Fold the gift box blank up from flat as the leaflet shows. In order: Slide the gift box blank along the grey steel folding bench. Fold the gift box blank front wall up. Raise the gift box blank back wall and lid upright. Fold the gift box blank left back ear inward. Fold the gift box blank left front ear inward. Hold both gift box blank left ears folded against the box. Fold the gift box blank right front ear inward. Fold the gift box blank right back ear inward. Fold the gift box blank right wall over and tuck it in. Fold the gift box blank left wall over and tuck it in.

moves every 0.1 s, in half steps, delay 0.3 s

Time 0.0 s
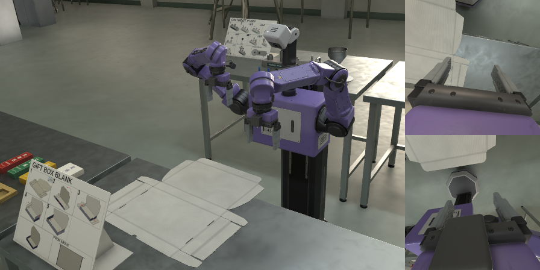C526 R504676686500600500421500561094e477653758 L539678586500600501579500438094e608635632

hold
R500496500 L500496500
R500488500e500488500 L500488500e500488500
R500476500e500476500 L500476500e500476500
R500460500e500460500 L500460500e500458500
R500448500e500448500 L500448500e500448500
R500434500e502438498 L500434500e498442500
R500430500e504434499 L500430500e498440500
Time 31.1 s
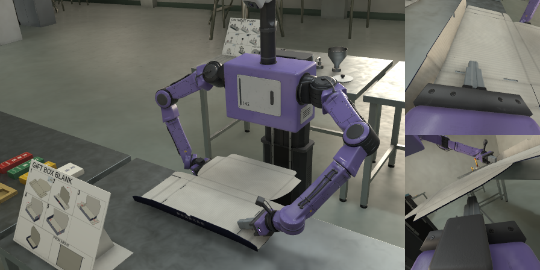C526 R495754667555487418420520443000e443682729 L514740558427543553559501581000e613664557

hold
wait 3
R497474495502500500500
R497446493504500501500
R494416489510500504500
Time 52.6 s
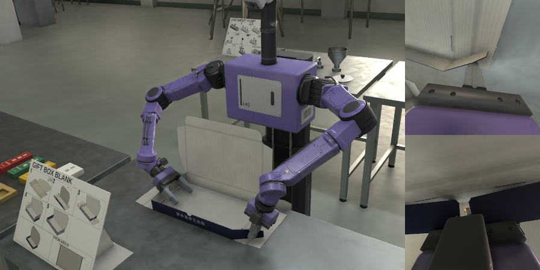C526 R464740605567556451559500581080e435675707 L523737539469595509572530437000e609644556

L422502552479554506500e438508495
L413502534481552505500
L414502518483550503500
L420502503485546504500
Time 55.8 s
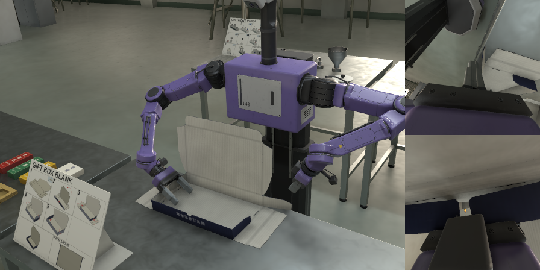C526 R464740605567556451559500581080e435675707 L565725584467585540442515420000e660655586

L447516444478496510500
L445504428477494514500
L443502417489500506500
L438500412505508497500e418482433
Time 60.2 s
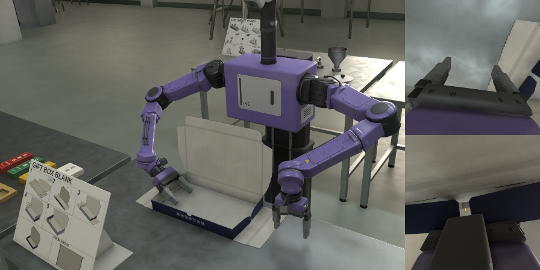C526 R464740605567556451559500581080e435675707 L556737540502600499419502558094e629649561

hold
L496518501
L493534503502498500500
L493542503e489518496
L491538503
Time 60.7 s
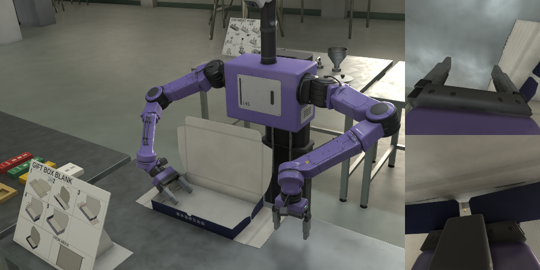C526 R464740605567556451559500581080e435675707 L556738540501600498419502558094e629649561

L487526506
L482514509
L482508509
L483504507
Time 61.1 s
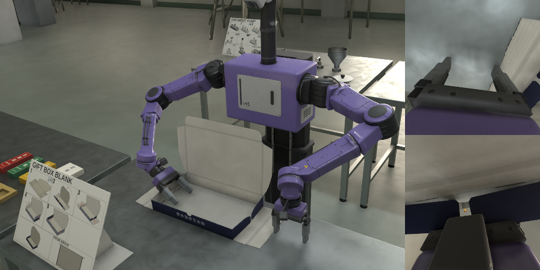C526 R464740605567556451559500581080e435675707 L556743541501600499418502557094e628651560

L487502506
L489498502
R497524504 L489492502
L489484502
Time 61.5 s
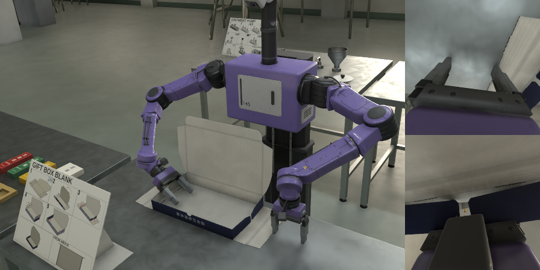C526 R464740605567556451559500581080e435675707 L555743542501600499418501558092e627652560

L487474504
L485466506
L480462509
L476458512
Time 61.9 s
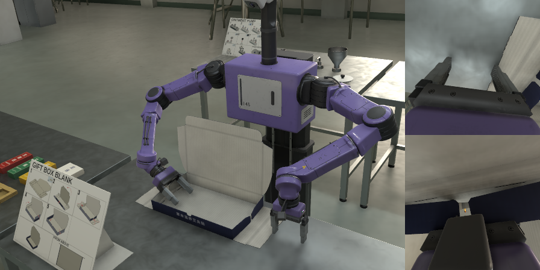C526 R464740605567556451559500581080e435675707 L555743542502600499418502558092e626651560

L467458517
L460464522
L455482525
L455504527
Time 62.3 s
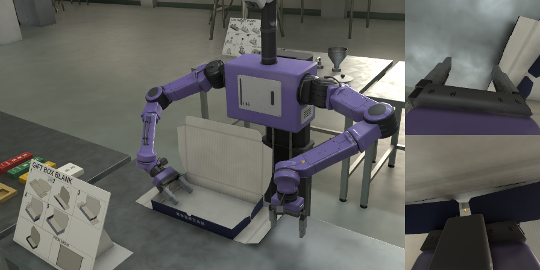C526 R464740605567556451559500581080e435675707 L553737543502600499418502557092e627649560

L455520527e464510488
L457530527
L459532525
L461530524
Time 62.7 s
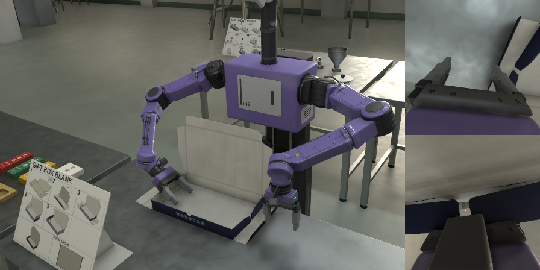C526 R464740605567556451559500581080e435675707 L548733546501600499418502557093e624647559

L471524517
L482516509500500498500
hold
L496504499
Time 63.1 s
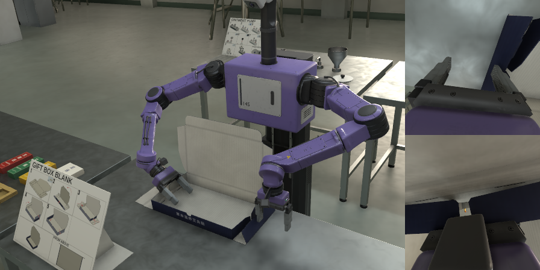C526 R464740605567556451559500581080e435675707 L542736550501600499418501557094e618649557

hold
hold
L501488496
L503472494
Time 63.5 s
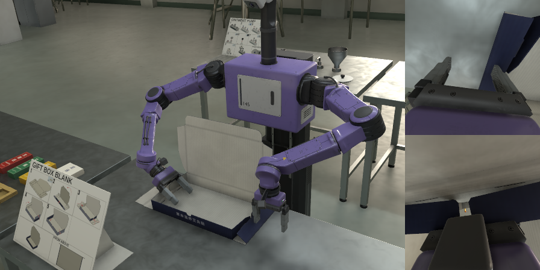C526 R464740605567556451559500581080e435675707 L540738551501600499418501557094e616650556

L496452499
L483442507
L457448525505500507500
L439466538513500516500e486496498
L436498540523500532500e508522501
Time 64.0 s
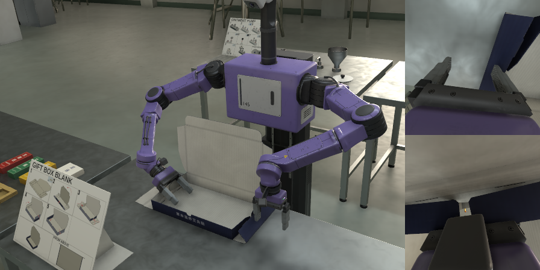C526 R464740605567556451559500581080e435675707 L541735551501600499418502557094e617648557

L446528533529500542500e528542505
L455554525525500535500e515546505
L460568522513500518500
L459570524495500493500
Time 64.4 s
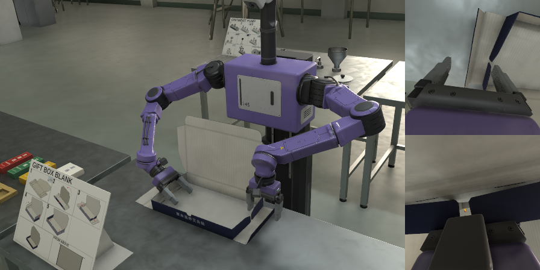C526 R464740605567556451559500581080e435675707 L534728556495600504418493557094e616646557

L457564525482500475500
L459546524478500472500
L467528517482498477500
L478512510
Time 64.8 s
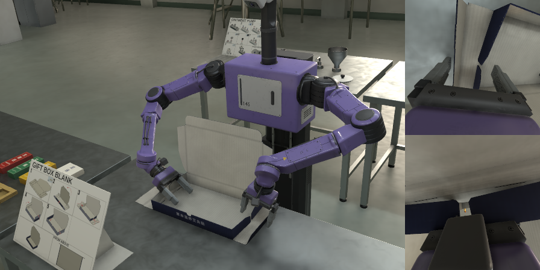C526 R464740605567556451559500581080e435675707 L528737560482597513420477556094e615652556

L485504508497500495500
L487498506504500503500
L487490506507500509500
L489482504513500516500
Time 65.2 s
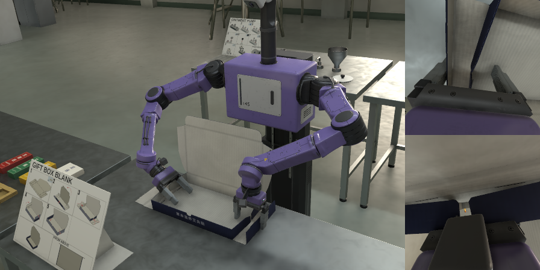C526 R464740605567556451559500581080e435675707 L524742563496600503418495557094e601652555

R497524506 L491474503520502526500
R499524504 L493466503528502537500e584520508
L494458501533500546500
L494452501538500553500
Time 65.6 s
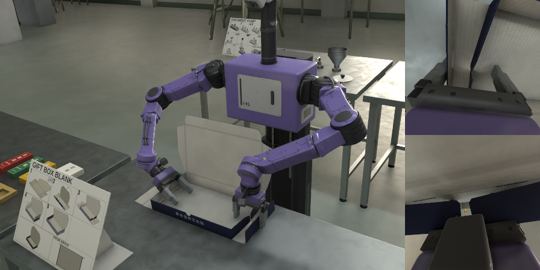C526 R464740605567556451559500581080e435675707 L523742563494600504418493557094e602651555

L494450501539500555500
L494452501539500555500
L492456501536498551492
L489466502529498542500
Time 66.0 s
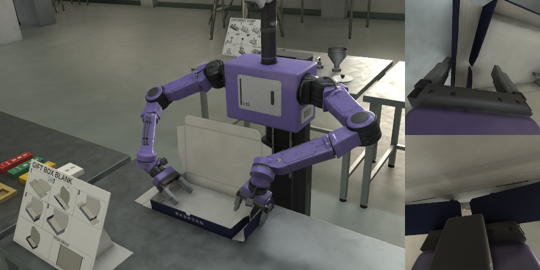C526 R464740605567556451559500581080e435675707 L523736564473594519423467554094e615654556

L487476502523498532490
L486488502516500523500
L485496504511500516489
L485502504
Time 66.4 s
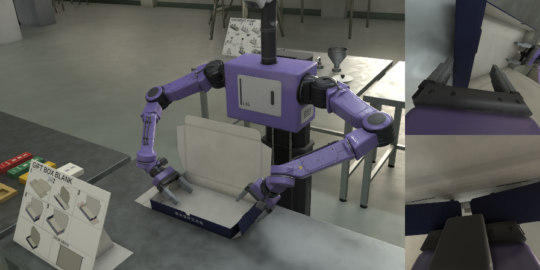C526 R464740605567556451559500581080e435675707 L522729564449578536436437545086e627657560

L487508506503500505489
L489514502495500495500
L494518501489500482490
L495522503473500459500e455474480
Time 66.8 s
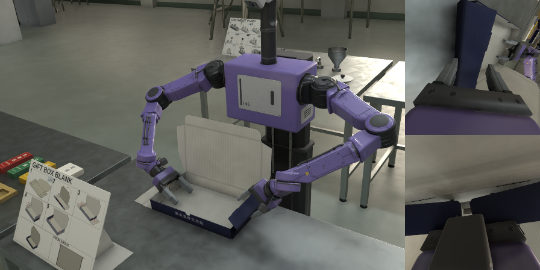C526 R464740605567556451559500581080e435675707 L521727565441569542443428539066e629659561

L495524503458500436493e420456470
L496526499446500422500e386448466
L497522493441500417492
L502520488444498425500
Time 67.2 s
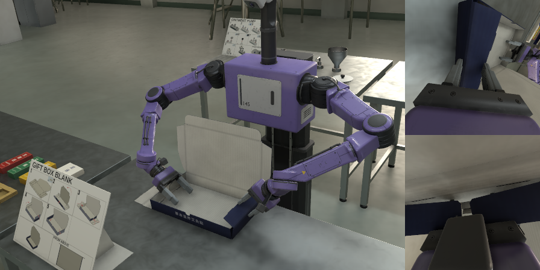C526 R464740605567556451559500581080e435675707 L520729566446575538439433543045e626658560

L505518485452498437494
L505520485462498451500
L504524487470500460497
L504524489474500463500
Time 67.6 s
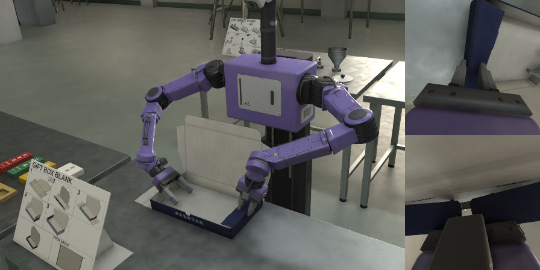C526 R464740605567556451559500581080e435675707 L520732567482597515420477556031e608650555

L506524489475500465496e423492511
L506520489482500473500
L506514489489500484481
L506508489
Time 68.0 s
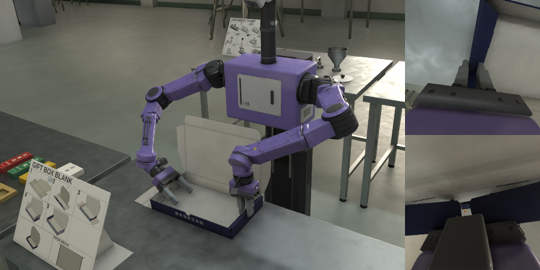C526 R464740605567556451559500581080e435675707 L521735565505600496418506557023e593645555

L506506491
L506504489500500500500
L508504489503500505500
L506502489510500514500
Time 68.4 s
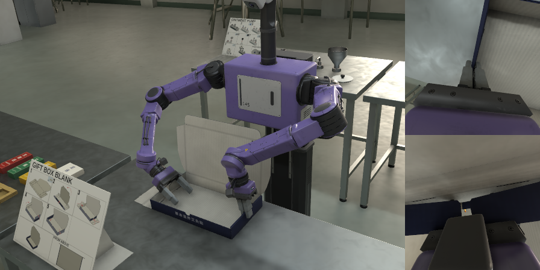C526 R464740605567556451559500581080e435675707 L522737565516598489419519556009e586645556

L506500489513500518500
L506500491511500516500
hold
hold
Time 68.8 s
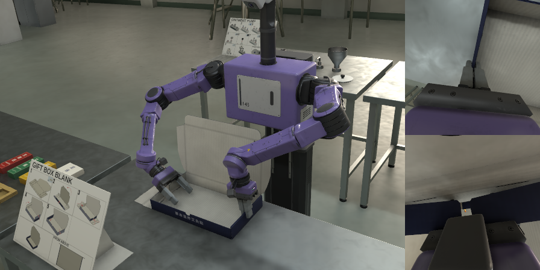C526 R463740605567556451559500581080e435675708 L522737565512599492419514557008e589645556

hold
hold
hold
R501524504 L499506494498500498507
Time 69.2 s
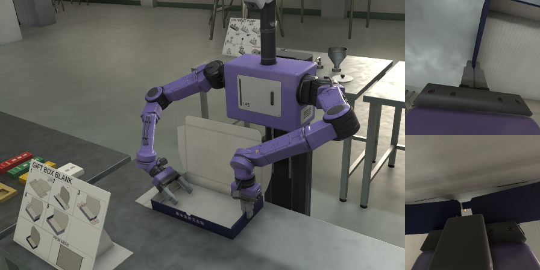C526 R463740605567556451559500581080e435675707 L522737564503600498418504557005e596646555

L497510495
L497514495500500500500
L497520495502500502500
L497526495
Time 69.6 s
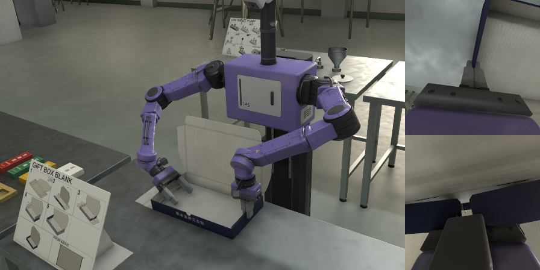C526 R463740605566558452559500581080e435674707 L522737564503600498418503557005e596646555

L499530496504500503500
L499532496502500500507
L499534494
L501536494499500496500
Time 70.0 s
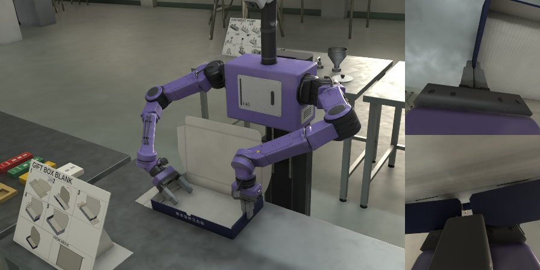C526 R463740605566558452559500581080e435675707 L522737564501600499418502557006e596647555

L503534492497500493500
L506534491494500489500e482514501
L506534491494500487500
hold
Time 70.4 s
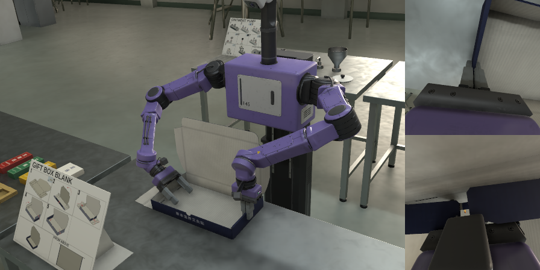C526 R464740605567557452559500581080e435675707 L522738564501600499418501557007e596647555

L506534491497500491507
hold
hold
hold
